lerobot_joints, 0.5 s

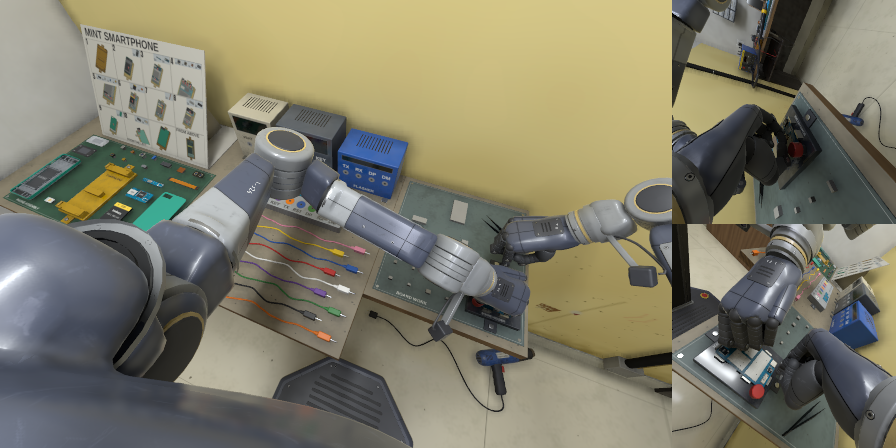R joints 54 65 -75 80 99 -90 -76, 463 -209 54, 0 1 -100, -16 99 1, 0, tips 21 44 80, 18 46 124, 6 44 74, -10 40 66, -22 39 60. L joints 1 74 -102 93 37 -40 11, 393 -197 26, 46 -12 -88, 10 99 -8, 0, tips 16 -42 103, 20 -51 105, 7 -44 66, -10 -42 59, -22 -41 53. Torso joints 519. Base. Camera 100 25 566, 52 21 -83, 37 -93 0
{"right_j1.pos": 53.8, "right_j2.pos": 65.2, "right_j3.pos": -75.3, "right_j4.pos": 79.9, "right_j5.pos": 99.1, "right_j6.pos": -90.2, "right_j7.pos": -75.7, "right_grip.pos": 0, "right_thumb_x.pos": 21.3, "right_thumb_y.pos": 44.0, "right_thumb_z.pos": 80.2, "right_index_x.pos": 17.5, "right_index_y.pos": 45.8, "right_index_z.pos": 123.8, "right_middle_x.pos": 6.0, "right_middle_y.pos": 43.8, "right_middle_z.pos": 74.4, "right_ring_x.pos": -10.1, "right_ring_y.pos": 40.3, "right_ring_z.pos": 66.4, "right_little_x.pos": -22.1, "right_little_y.pos": 38.8, "right_little_z.pos": 59.7, "left_j1.pos": 0.7, "left_j2.pos": 73.9, "left_j3.pos": -102.2, "left_j4.pos": 92.9, "left_j5.pos": 37.3, "left_j6.pos": -39.6, "left_j7.pos": 11.0, "left_grip.pos": 0, "left_thumb_x.pos": 16.2, "left_thumb_y.pos": -41.9, "left_thumb_z.pos": 103.1, "left_index_x.pos": 20.1, "left_index_y.pos": -51.5, "left_index_z.pos": 105.2, "left_middle_x.pos": 6.6, "left_middle_y.pos": -44.4, "left_middle_z.pos": 65.8, "left_ring_x.pos": -10.2, "left_ring_y.pos": -41.9, "left_ring_z.pos": 58.7, "left_little_x.pos": -21.6, "left_little_y.pos": -40.6, "left_little_z.pos": 53.1, "t1.pos": 519.0, "forward.pos": 0.0, "left.pos": 0.0, "turn_left.pos": 0.0}

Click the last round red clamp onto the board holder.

{"right_j1.pos": 53.8, "right_j2.pos": 65.2, "right_j3.pos": -75.2, "right_j4.pos": 80.0, "right_j5.pos": 99.2, "right_j6.pos": -90.2, "right_j7.pos": -75.6, "right_grip.pos": 0, "right_thumb_x.pos": 21.5, "right_thumb_y.pos": 44.1, "right_thumb_z.pos": 79.9, "right_index_x.pos": 17.0, "right_index_y.pos": 47.0, "right_index_z.pos": 124.4, "right_middle_x.pos": 6.0, "right_middle_y.pos": 43.8, "right_middle_z.pos": 74.3, "right_ring_x.pos": -10.2, "right_ring_y.pos": 40.3, "right_ring_z.pos": 66.3, "right_little_x.pos": -21.7, "right_little_y.pos": 38.6, "right_little_z.pos": 60.4, "left_j1.pos": 0.7, "left_j2.pos": 73.6, "left_j3.pos": -102.6, "left_j4.pos": 92.8, "left_j5.pos": 36.8, "left_j6.pos": -39.3, "left_j7.pos": 11.3, "left_grip.pos": 0, "left_thumb_x.pos": 17.8, "left_thumb_y.pos": -42.0, "left_thumb_z.pos": 103.6, "left_index_x.pos": 20.4, "left_index_y.pos": -51.5, "left_index_z.pos": 105.8, "left_middle_x.pos": 6.6, "left_middle_y.pos": -45.4, "left_middle_z.pos": 60.4, "left_ring_x.pos": -10.1, "left_ring_y.pos": -43.6, "left_ring_z.pos": 54.5, "left_little_x.pos": -21.9, "left_little_y.pos": -42.5, "left_little_z.pos": 49.4, "t1.pos": 518.7, "forward.pos": -0.1, "left.pos": 0.0, "turn_left.pos": 0.0}
